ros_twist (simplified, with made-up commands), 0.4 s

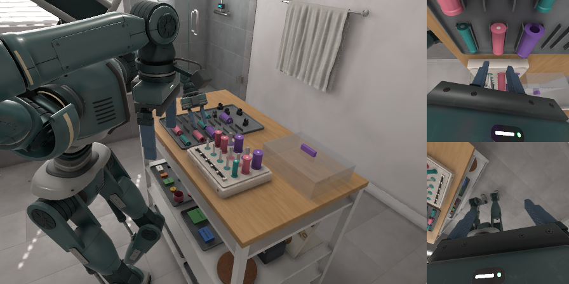R 349 -227 379, 0 0 -100, 0 -100 0, 110. L 297 371 89, 38 -43 -82, 86 49 14, 38. Base. Camera 518 -667 662, -12 84 -53, 98 18 5

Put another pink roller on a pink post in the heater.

right_twist: {linear: {x: 0.000, y: 0.000, z: 0.000}, angular: {x: 0.00, y: 0.00, z: 0.00}}
right_gripper: {position: 0.110}
left_twist: {linear: {x: -0.032, y: 0.044, z: -0.045}, angular: {x: -0.48, y: 0.04, z: 0.34}}
left_gripper: {position: 0.038}
cmd_vel: {linear: {x: 0.000, y: 0.000}, angular: {z: 0.000}}
